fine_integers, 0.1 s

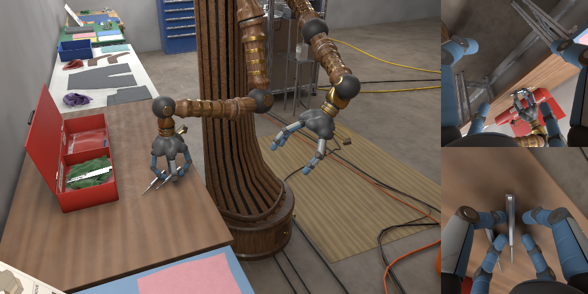R -24 -678 868, 0 0 -100, 70 -72 0, 45, tips 0 -32 179, 32 0 179, 0 32 179, -33 0 179. L 407 -547 990, -44 -39 -81, 70 -72 -2, 160, tips 0 89 179, 90 0 179, 0 -90 179, -90 0 179. Base. Camera 643 -1505 1599, -41 76 -51, 89 46 -3
-2450,-67770,86821,-29101,-11816,-14,4457,0,-3222,17876,3201,18,17873,-26,3195,17880,-3260,-11,17881,40672,-54656,99023,25936,10613,-8575,15971,0,8942,17854,8956,9,17894,0,-8989,17872,-9010,-4,17906,0,0,0

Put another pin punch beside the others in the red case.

-2455,-67783,86802,-29098,-11814,-19,4045,0,-2904,17774,2751,18,17723,-25,2745,17730,-2808,-12,17731,40640,-54668,99041,25932,10601,-8570,15949,0,8957,17851,9019,9,17837,0,-8939,17846,-9023,-4,17850,-12,-3,-2
